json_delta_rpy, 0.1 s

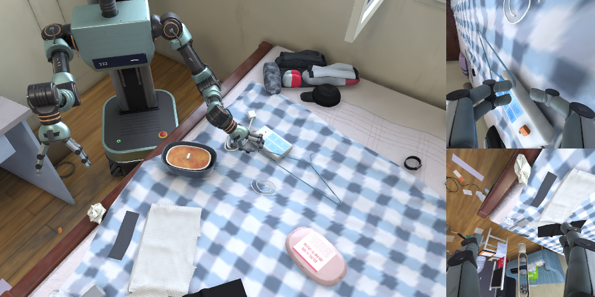R 737 -169 331, 50 0 -87, 0 100 0, 126, tips 0 -75 146, 12 74 147, -12 74 147. L 566 523 43, 35 67 -66, -31 -58 -75, 26, tips 0 22 129, 12 -21 131, -12 -21 131. Camera 1536 213 1309, -62 10 -78, 18 98 -1

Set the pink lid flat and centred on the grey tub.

{"left": {"position": {"x": 2.6, "y": 4.5, "z": -0.8}, "rotation": {"roll": 0.0, "pitch": 0.0, "yaw": 0.3}}}
